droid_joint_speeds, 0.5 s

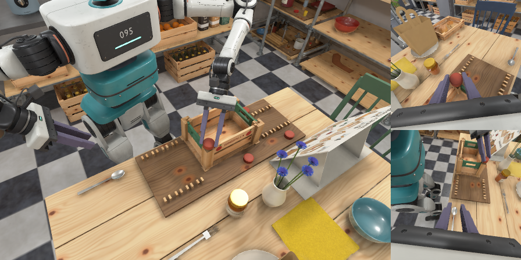R joints 103 116 -95 142 -61 76 -49, 249 -272 241, 15 55 -82, 96 -27 0, 27. L joints 92 45 -107 114 -108 31 17, 491 25 172, 35 -62 -71, -87 -49 0, 40. Torso joints 359. Base. Camera 774 -357 801, -43 47 -77, 73 68 1

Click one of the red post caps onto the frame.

[0.00, 0.00, 0.00, 0.00, 0.00, 0.00, 0.00, 0.79, -0.07, -0.01, -0.01, -0.03, -0.08, -0.03, 0.02, 0.77, 0.000, 0.000, 0.000, 0.000]
